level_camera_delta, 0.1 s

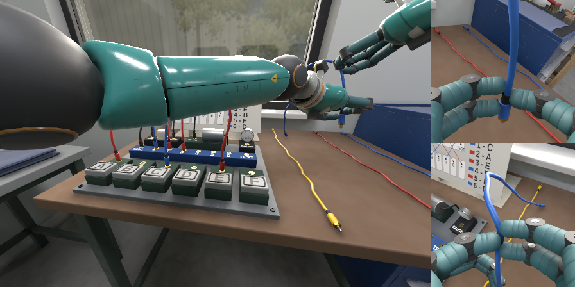R 308 -30 402, -32 59 74, 92 2 39, 0, tips 0 -11 130, 12 5 131, -12 3 131. L 317 70 362, 86 32 39, 48 -28 -83, 4, tips 0 14 130, 12 -6 131, -12 -9 130. Base. Head 0 23. Camera 251, 0 39 92, 100 0 0

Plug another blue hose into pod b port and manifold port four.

R500500500t500507496i500494497m500494497 L500500500500500500496t500496498i500503498m500502499
